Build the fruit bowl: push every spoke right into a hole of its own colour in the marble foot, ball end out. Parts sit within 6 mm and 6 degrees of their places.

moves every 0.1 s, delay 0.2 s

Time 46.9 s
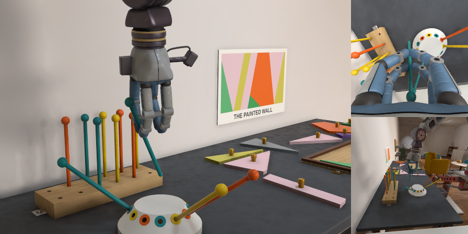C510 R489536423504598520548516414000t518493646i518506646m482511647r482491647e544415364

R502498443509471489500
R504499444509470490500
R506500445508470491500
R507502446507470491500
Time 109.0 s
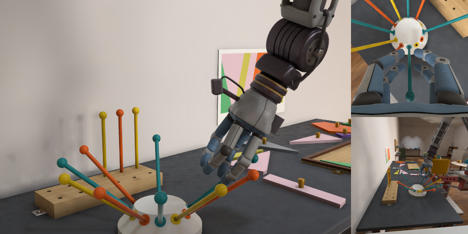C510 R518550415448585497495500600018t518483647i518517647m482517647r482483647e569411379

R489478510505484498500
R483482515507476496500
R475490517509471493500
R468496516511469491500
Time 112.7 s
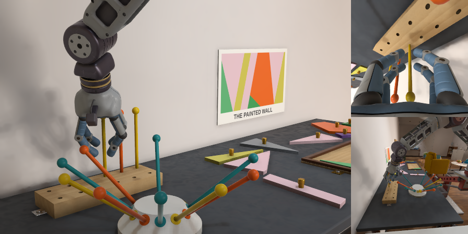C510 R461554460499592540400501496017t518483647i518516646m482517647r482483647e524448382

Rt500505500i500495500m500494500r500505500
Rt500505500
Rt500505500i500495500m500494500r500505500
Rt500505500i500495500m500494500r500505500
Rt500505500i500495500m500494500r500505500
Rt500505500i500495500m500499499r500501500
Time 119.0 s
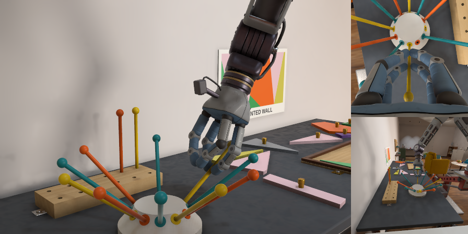C510 R514554427462589473444502583000t518494646i518507646m482509647r482489647e563424391

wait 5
Rt500501499m500494497
Rt500497500i500501500m500498499r500503499
Rt500492500i500507500m500505499r500497499
Rt500491501i500510501m500508500r500495500
Rm500508500r500494500
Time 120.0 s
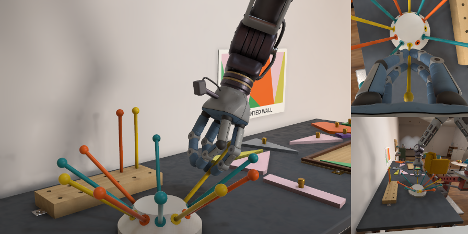C510 R514554427462589473444502583002t518491646i518508646m482510647r482488647e563424391

Rm500505500r500496500
hold
hold
R500496500
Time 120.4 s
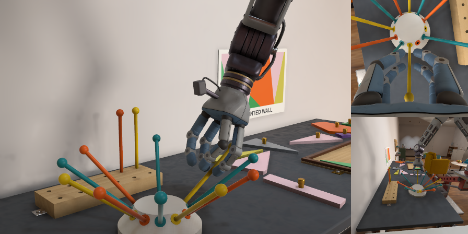C510 R514554427462589473444502583017t518484647i518516647m482517647r482483647e563424391

R499487500
R497477501502499500500
R494471504506494498500
R488471508510489494500
R478475514515483491500
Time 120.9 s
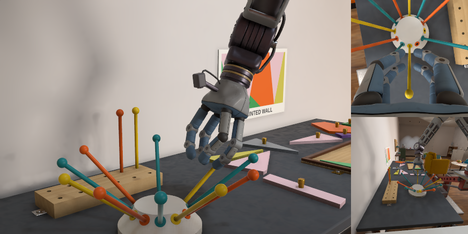C510 R514548427463589474443500582017t518484647i518516647m482517646r482483647e564419387

R467481519519479489500
R457488522521478489500
R450493522521479490500
R446496520521479491500
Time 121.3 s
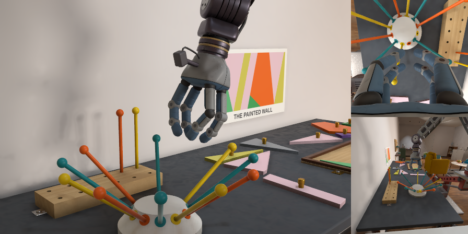C510 R504539434480597488424493564017t518484647i518516647m482517646r482483647e556418380

R446498518521479492500
R449500518522478492500
R457503519522477491500
R469509520520477490500
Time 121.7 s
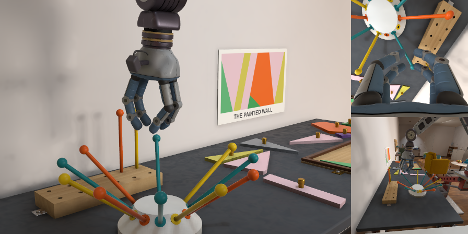C510 R483537443493599513407489535017t518484647i518516647m482517646r482483647e541425377

R481514521516479491500
R489518521512484492500
R493517520508489495500
R496516517
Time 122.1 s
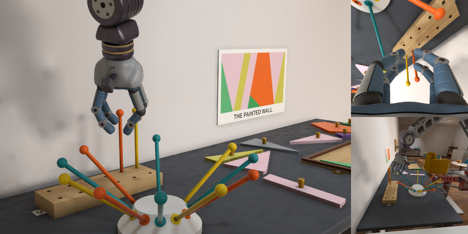C510 R471541453498593536400497503017t518484647i518516647m482517646r482483647e532433378

R499511513
R500506506
hold
hold
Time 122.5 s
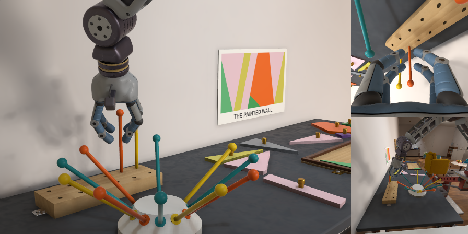C510 R470547459498591540400500496017t518484647i518516647m482517646r482483647e530438381

hold
R500504505
R500509510500500499500
R499513514
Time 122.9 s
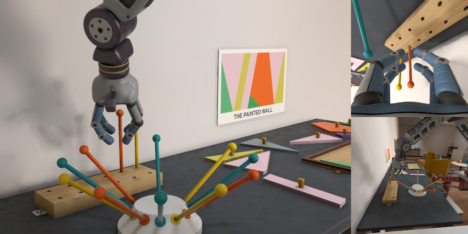C510 R470547459498591541400500496017t518484647i518516647m482517646r482483647e530438381

R499513515
R499512513
R500509510
R499505506
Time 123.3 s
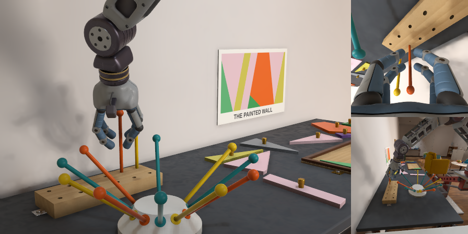C510 R469552465499591540400501496017t518484647i518516647m482517646r482483647e529444385

R500503503
hold
hold
hold
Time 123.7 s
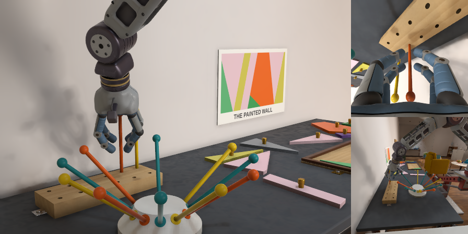C510 R469554467499591540400501496017t518484647i518516647m482517646r482483647e528446386

Rt500504500i500496500m500497500r500503500
Rt500506500i500495500m500495500r500505500
Ri500494500
Rt500506500i500494500m500495500r500505500
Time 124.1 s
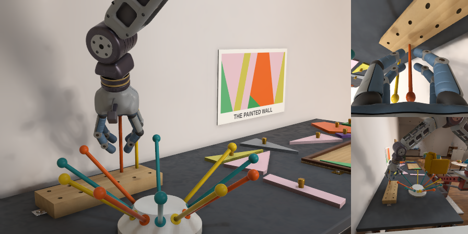C510 R469554467499591540400501496014t518486647i518515647m482516646r482484647e528446386

Rt500506500i500494500m500495500r500505500
Rt500506500i500494500m500495500r500505500
Rt500502500i500497500m500499500r500501500
Rt500503498i500494497m500494497r500506497
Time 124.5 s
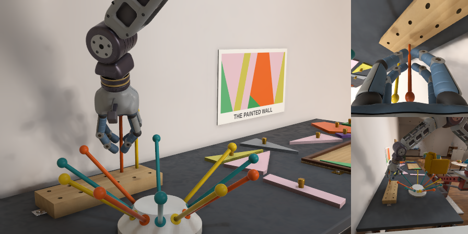C510 R469554467499591541400501496000t518493647i518508647m482511647r482489647e528446386

R500499501i500495497m500495497
R500495501
R500488500r500505498
R500480500
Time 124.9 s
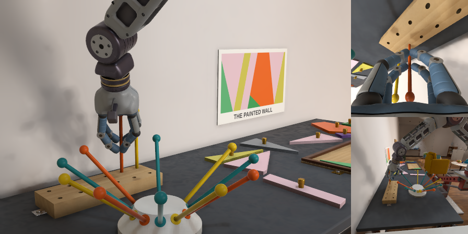C510 R469554467499591540400501496000t518494646i518507646m482510646r482490646e529446386

R500476500
R500475500
R500481500
R500491500
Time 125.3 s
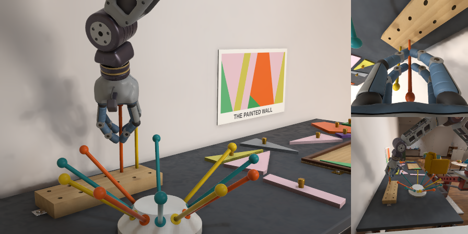C510 R469545467499591540400501496000t518494646i518507646m482510646r482490646e531441384

hold
hold
hold
Rt500502498i500497498
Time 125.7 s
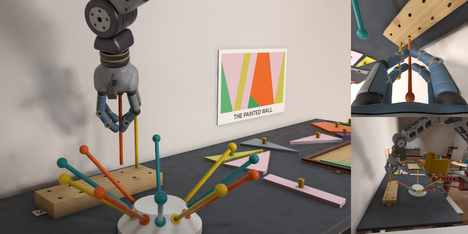C510 R469542467499591540400501496000t518494646i518507646m482510646r482490646e531440384

hold
Rt500502499
R502496500499500499500
R506486499498502499500
R516480499494505500500
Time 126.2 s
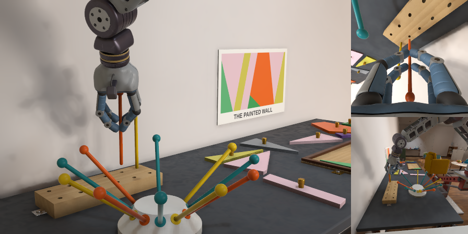C510 R469542467499591540400501496000t518494646i518507646m482510646r482490646e531440384

R532482497488509500500
R548489496481513501500
R557494493476515503500
R560497491473516505500i500496498
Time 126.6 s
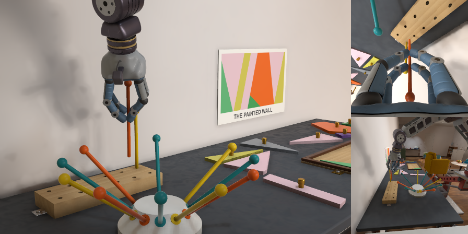C510 R479535466503596529400501505000t518494646i518507646m482510646r482490646e538435386

R558499488472516508500
R551502484471516510500i500496499
R541508480471516510500
R528516478474514509500
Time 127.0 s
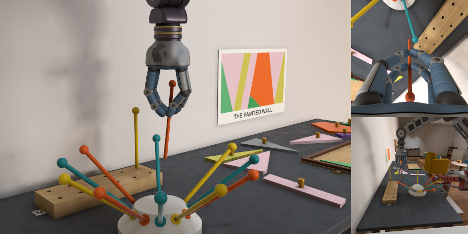C510 R502534460496600493404498527000t518494646i518507646m482510646r482490646e553432394

R514520477480510506500
R504520478488506504500
R497517482494503501500
R496511488
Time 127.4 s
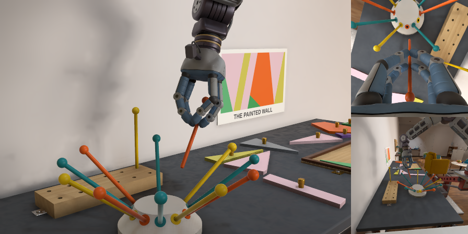C510 R511540450481591463410499544000t518494646i518507646m482510646r482490646e559435400

hold
R500501499
hold
hold
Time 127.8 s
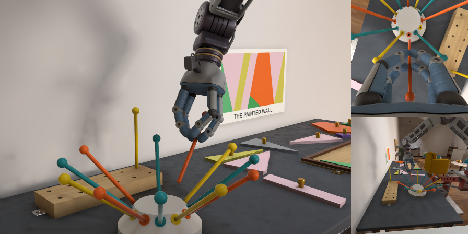C510 R510544446480590461411500546000t518494646i518507646m482510646r482490646e558435400

R498504497
R497509493499499501500
R496512490498499501500
R496511490
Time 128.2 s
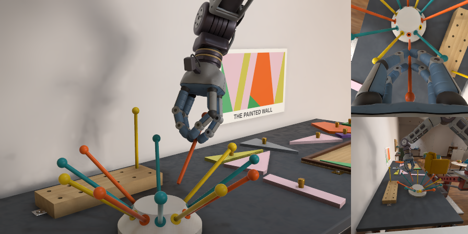C510 R509545445480590460411500545000t518494646i518507646m482510646r482490646e557436400

R495509491
R497506494
hold
hold
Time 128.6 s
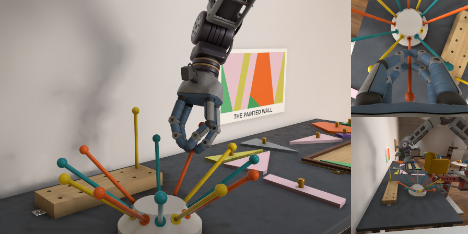C510 R508549441480589459411500545000t518494646i518507646m482510646r482490646e556436399

R500500500
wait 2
R499500499
R499501497
R498503496
R497504495
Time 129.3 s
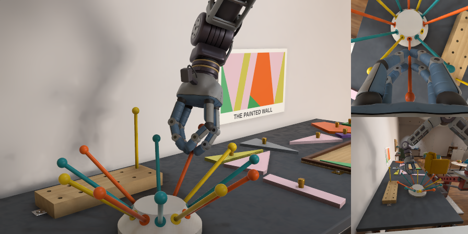C510 R507549441480589459411500545000t518494646i518507646m482510646r482490646e555436399

R496507493
R496508491
R496508491
R496507493
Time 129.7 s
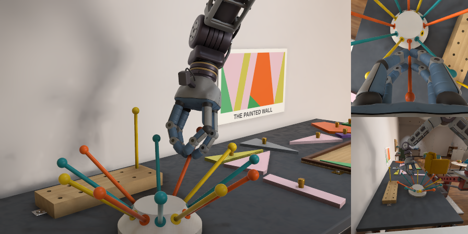C510 R506552438480589459411500545000t518494646i518507646m482510646r482490646e554436399

R497505495
R498503497
hold
hold
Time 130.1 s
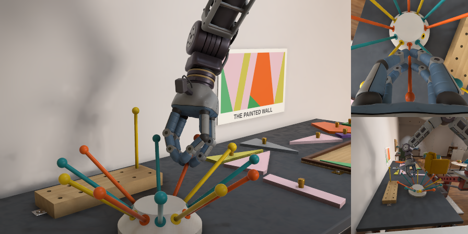C510 R505554436480589459411500545000t518494646i518507646m482510646r482490646e553437398

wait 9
Rt500502499i500497498r500504498
Rt500498500i500501499m500499499r500501499
Rt500492500i500507500m500504500r500496500
Rt500490501i500509501m500506501r500494501
Ri500508501m500506501r500494501
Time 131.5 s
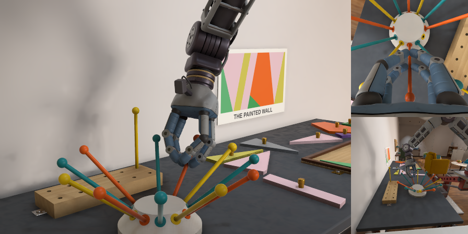C510 R505554436480589459411500545000t518493646i518508646m482511646r482490646e553437398

Rr500496500
Rm500502500r500498500
Ri500501500
R500497500
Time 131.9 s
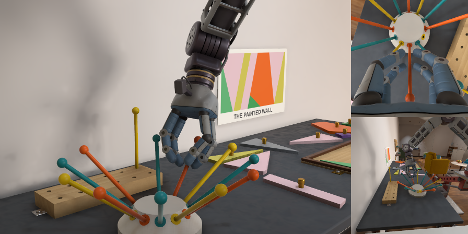C510 R505554436480589459411500545016t518484647i518516647m482517647r482484647e553437398

R500488499
R499477499501499499500
R495468501506496495500
R489466504513492491500
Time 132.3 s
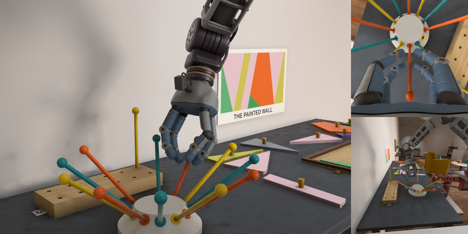C510 R505550435480589460411501545017t518483647i518516647m482517647r482484647e554434396

R481472509520490487500
R473482514525491487500
R463493518529492490500
R455500521531491494500
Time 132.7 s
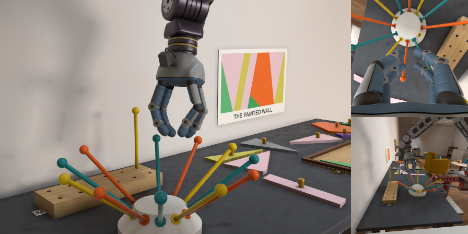C510 R498539440499598482406505534017t518483647i518516647m482517647r482484647e548428386

R452504522531490497500
R458506523529490498500
R471509526526490497500
R484513529522490496500
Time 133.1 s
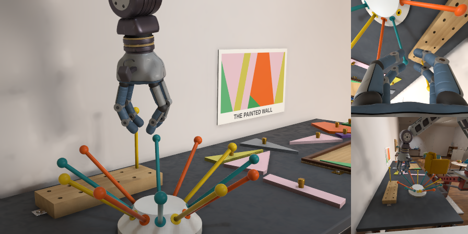C510 R481539450505597524403499523017t518483647i518516647m482517647r482484647e537430379

R493516530516492497500
R497517528510494498500
R500516522505497499500
R502512515
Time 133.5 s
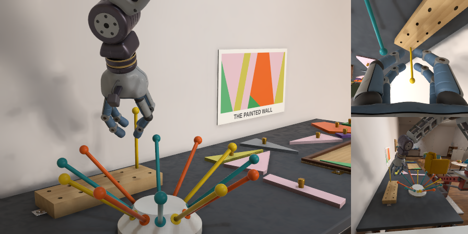C510 R476545462505588547401500511017t518483647i518516647m482517647r482484647e532436380

R502507508
hold
hold
R500504505
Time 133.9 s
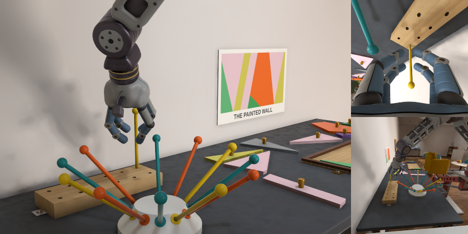C510 R477548466505588548400500510017t518483647i518516647m482517647r482484647e531439383

R500508510500500499500
R500511514
R500510515
R501510514
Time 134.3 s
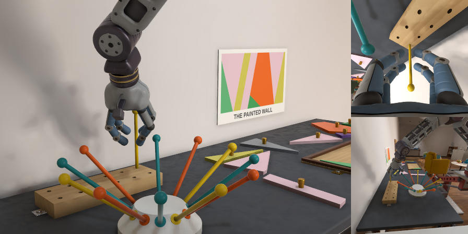C510 R476551470505588548400501510017t518483647i518516647m482517647r482484647e530443385

R501508511
R500505506
R500502503
hold
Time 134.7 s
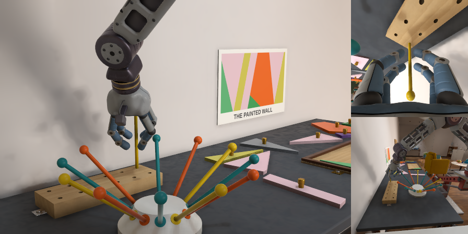C510 R477554474506588548401501510017t518483647i518516647m482517647r482484647e530447388

Rt500503500i500498500m500498500r500502500
Rt500506500i500495500m500495500r500505500
hold
Rt500506500i500495500m500495500r500505500
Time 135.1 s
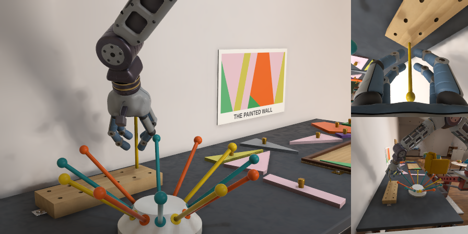C510 R477554475505588548400501510013t518486647i518515647m482515647r482485647e530447388

Rt500506500i500495500m500495500r500505500
Rt500506500i500495500m500495500r500505500
Ri500495500m500499500r500501500
R500497500t500501499m500498499r500502499
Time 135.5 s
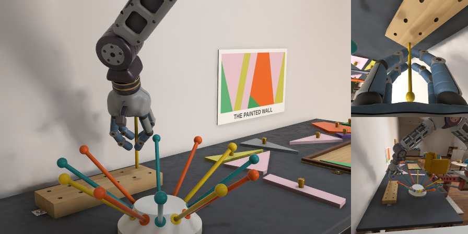C510 R477554475505588548400501510000t518494647i518509647m482511647r482490647e530447388

R500492500t500504498i500494498m500493497r500507497
R500484501t500509495i500489494m500486494r500514494
R500478501
R500475500t500503499i500497498m500494498r500506498
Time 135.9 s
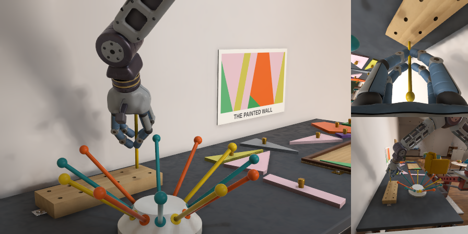C510 R477551475505588548401501510000t518495647i518507647m482510647r482490647e530445388

R500477499500500499500t500503499
R500485500t500502499
hold
R500500500
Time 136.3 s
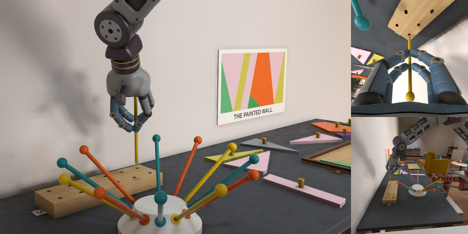C510 R477542475506587548400501510000t518495646i518508646m482510647r482490647e532441386

hold
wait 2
R499492500499499499500
R497484499497498496500
R494483497494497492500
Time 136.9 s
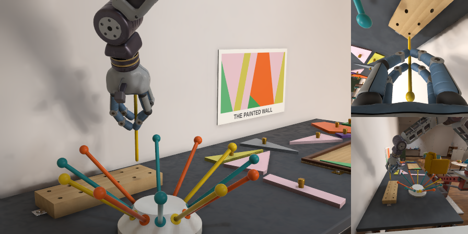C510 R477541475506588548400502509000t518495646i518508646m482510647r482490647e532441386

R491491493489495489500
R491498488484492487500
R492502483480490487500i500497498
R494505477478489489500
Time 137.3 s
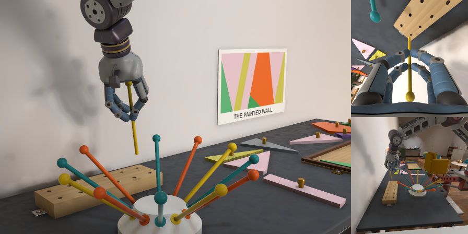C510 R474537471516592535401517501000t518495646i518508646m482510647r482490647e529447387

R495505474476489491500
R495504472474487494500
R496504471472485497500
R498504473472483501500
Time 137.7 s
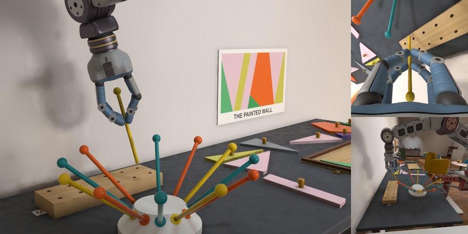C510 R472539460525597507406525477000t518495646i518508646m482510647r482490647e524462391

R499505477473483505500
R501506481478486507500
R502507485484490507500
R503506490491495504500
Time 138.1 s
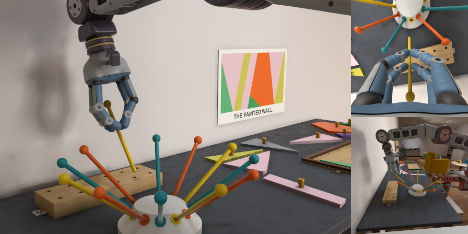C510 R471540449522595477414507450000t518495646i518508646m482510647r482490647e523474396

R504506493496498501500
R504505494
R504505495
R503504496
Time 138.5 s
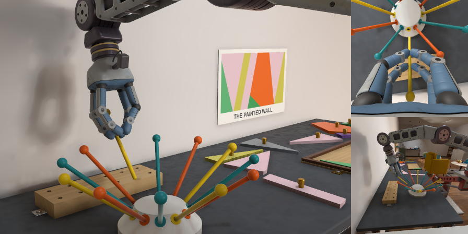C510 R472543445520593470416500445000t518495646i518508646m482510647r482490647e525471397

R503504496
hold
hold
R500500500
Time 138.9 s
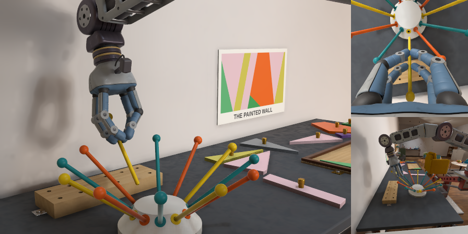C510 R473544444520593470416500445000t518495646i518508646m482510647r482490647e525467396

Ri500496499
R500501499
R502504497
R505508495499500499500
R507510493
R507511492499500499500
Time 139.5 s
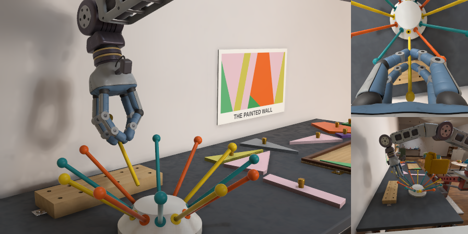C510 R474545443520593470416500445000t518495646i518508646m482510647r482490647e526466395

R505507493
R503505495
hold
R500501499
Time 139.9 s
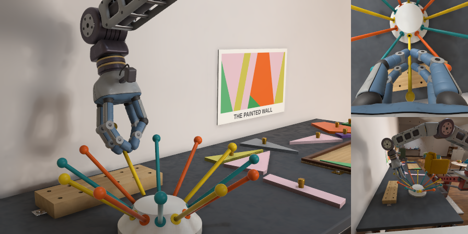C510 R476549440521593469416500445000t518495646i518508646m482510647r482490647e526463394

R500500500
hold
hold
hold
R501500499
